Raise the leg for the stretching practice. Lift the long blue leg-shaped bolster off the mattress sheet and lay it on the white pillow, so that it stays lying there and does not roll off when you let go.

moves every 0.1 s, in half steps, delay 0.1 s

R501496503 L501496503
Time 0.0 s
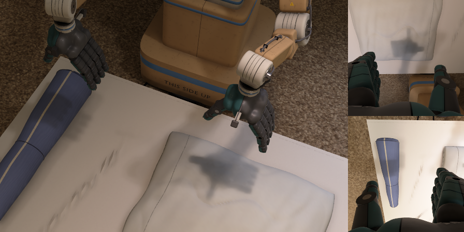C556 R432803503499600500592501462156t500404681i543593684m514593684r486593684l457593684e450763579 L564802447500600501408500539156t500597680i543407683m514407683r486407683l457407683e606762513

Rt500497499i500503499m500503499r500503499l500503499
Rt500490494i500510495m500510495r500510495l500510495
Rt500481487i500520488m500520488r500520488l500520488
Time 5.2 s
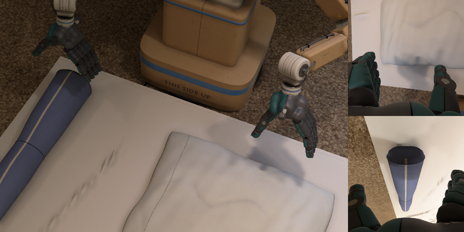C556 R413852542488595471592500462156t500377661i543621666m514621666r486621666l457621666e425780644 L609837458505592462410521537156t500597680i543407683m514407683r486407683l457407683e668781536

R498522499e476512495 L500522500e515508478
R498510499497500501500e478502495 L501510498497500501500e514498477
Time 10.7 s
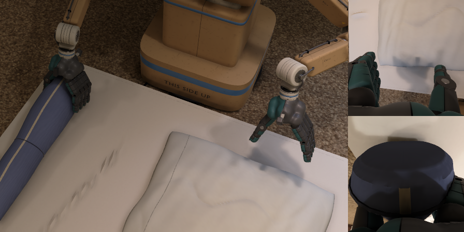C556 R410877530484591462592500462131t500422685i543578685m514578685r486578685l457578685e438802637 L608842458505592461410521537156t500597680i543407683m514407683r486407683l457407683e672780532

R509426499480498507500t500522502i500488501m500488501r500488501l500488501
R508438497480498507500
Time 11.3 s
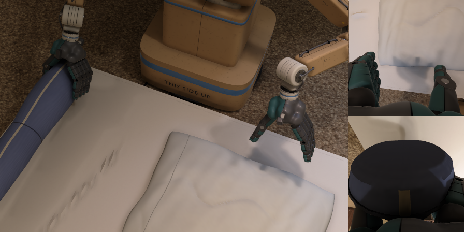C556 R412862530481585451593500464126t500423684i543575684m514575684r486575684l457575684e433794644 L608842458505592461410521537156t500597680i543407683m514407683r486407683l457407683e672780532

Ri500487501m500487501r500487501l500487501
R500494500492500503500t500525501i500487501m500487501r500487501l500487501
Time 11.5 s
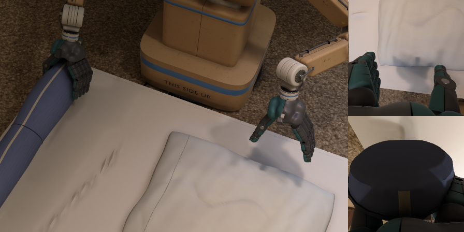C556 R412862530481585451593500464124t500424684i543574684m514574684r486574684l457574684e433794644 L608842458505592461410521537156t500597680i543407683m514407683r486407683l457407683e672780532

Ri500486501m500486501r500486501l500486501
Rt500526501i500486501m500486501r500486501l500486501
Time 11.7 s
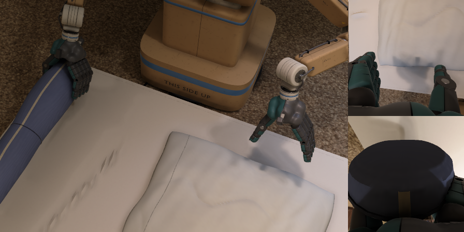C556 R412862530480584450593500464122t500425683i543573684m514573684r486573684l457573684e433794645 L608842458505592461410521537156t500597680i543407683m514407683r486407683l457407683e672780532

R499496502i500486501m500486501r500486501l500486501
Rt500526501i500486501m500486501r500486501l500486501
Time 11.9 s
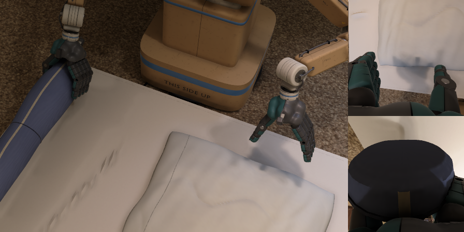C556 R412862530480584450593500464120t500426683i543572684m514572684r486572684l457572684e433794645 L608842458505592461410521537156t500597680i543407683m514407683r486407683l457407683e672780532

Rt500526501i500485501m500485501r500485501l500485501
R500494500492500503500t500526501
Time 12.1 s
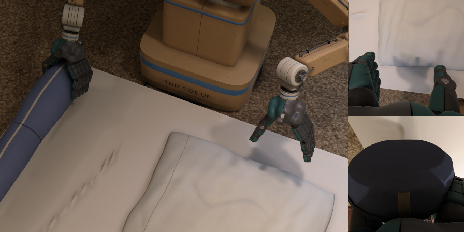C556 R412862530480584450593500464119t500427682i543571684m514571684r486571684l457571684e433794645 L608842458505592461410521537156t500597680i543407683m514407683r486407683l457407683e672780532

Rt500526501i500485501m500485501r500485501l500485501
Rt500527501r500485501l500485501
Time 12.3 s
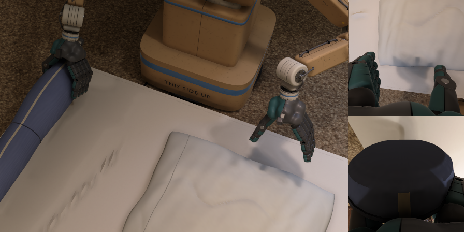C556 R412862530480584449593500464118t500427682i543571684m514571684r486571684l457571684e434794645 L608842458505592461410521537156t500597680i543407683m514407683r486407683l457407683e672780532

Ri500485501m500485501
Ri500485500m500485500r500484500l500485500
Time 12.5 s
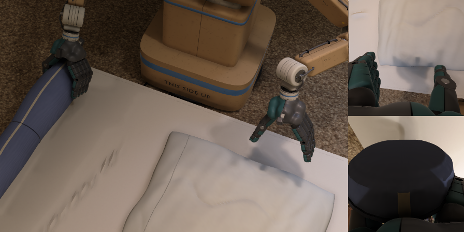C556 R412862530480584449593500464116t500428682i543570684m514570684r486570684l457570684e434794645 L608842458505592461410521537156t500597680i543407683m514407683r486407683l457407683e672780532

Ri500484500m500484500l500484500
Rt500527500
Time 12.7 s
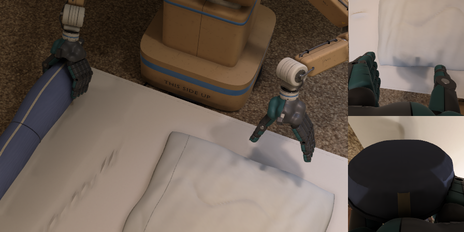C556 R412862530480584449593500464115t500428682i543569684m514569684r486569684l457569684e434794645 L608842458505592461410521537156t500597680i543407683m514407683r486407683l457407683e672780532

Rt500528500i500485500m500485500r500485500l500485500
Ri500485500m500485500r500485500l500485500
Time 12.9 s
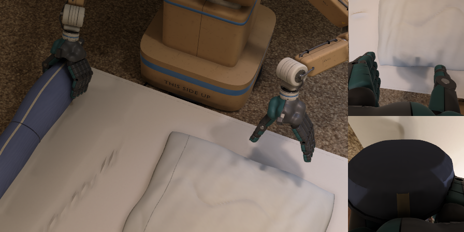C556 R412862530480584449593500464114t500428682i543568684m514568684r486568684l457568684e434794645 L608842458505592461410521537156t500597680i543407683m514407683r486407683l457407683e672780532

Rt500529500i500484500m500484500r500484500l500484500
R503492499
R509484493495498502500i500484500m500484500r500484500l500484500
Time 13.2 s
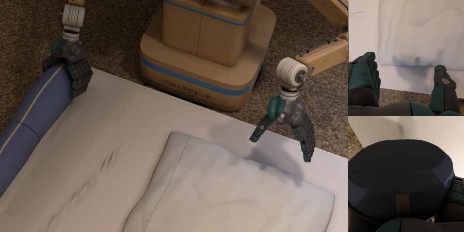C556 R412862530480584449593500464111t500429681i543566683m514566683r486566683l457566683e434794645 L608842458505592461410521537156t500597680i543407683m514407683r486407683l457407683e672780532

R519474486495496502500t500529499
R529464475495492502500i500484500m500484500r500484500l500484500
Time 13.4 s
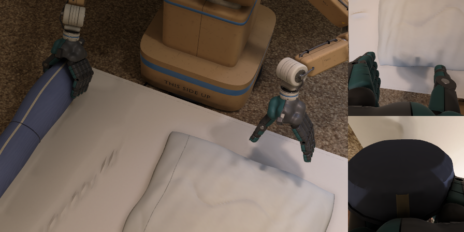C556 R414860528481584449594500465111t500429681i543566683m514566683r486566683l457566683e433794644 L608842458505592461410521537156t500597680i543407683m514407683r486407683l457407683e672780532

R542454465495488502500t500530499i500484500m500484500r500484500l500484500
R555444455495484502500i500483500m500483500r500483500l500483500
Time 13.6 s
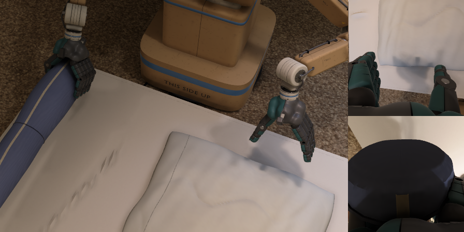C556 R418855524483584448595500469110t500430680i543565683m514565683r486565683l457565683e434796642 L608842458505592461410521537156t500597680i543407683m514407683r486407683l457407683e672780532

R562440450495482502500t500531500i500483500m500483500r500483500l500483500
R566442443495478502500i500482500m500482500r500482500l500482500
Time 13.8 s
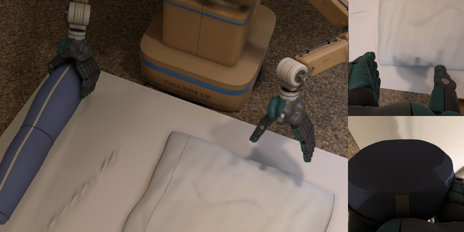C556 R425849519486583447597500475109t500430680i543565683m514565683r486565683l457565683e434799637 L608842458505592461410521537156t500597680i543407683m514407683r486407683l457407683e672780532

R570450440495476502500
R573460437496472500500t500531499
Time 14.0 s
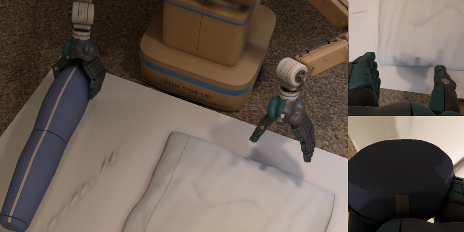C556 R432845512490584446599501484108t500430680i543564683m514564683r486564683l457564683e438805630 L608842458505592461410521537156t500597680i543407683m514407683r486407683l457407683e672780532

R576470436496468500500
R577478434494466500500
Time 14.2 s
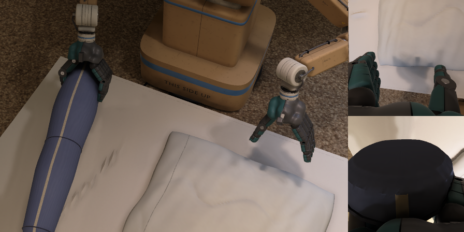C556 R441842505497584446600501496107t500431680i543564683m514564683r486564683l457564683e443811620 L608842458505592461410521537156t500597680i543407683m514407683r486407683l457407683e672780532

R576486436494466500500i500483500m500483500r500483500l500483500
R575490438494464500500
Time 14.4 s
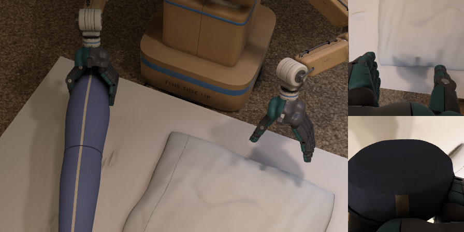C556 R449841498504584446600501508107t500431680i543564683m514564683r486564683l457564683e450816611 L608842458505592461410521537156t500597680i543407683m514407683r486407683l457407683e672780532

R576492436494464500500
R573494437494464500500i500483500m500483500r500483500l500483500
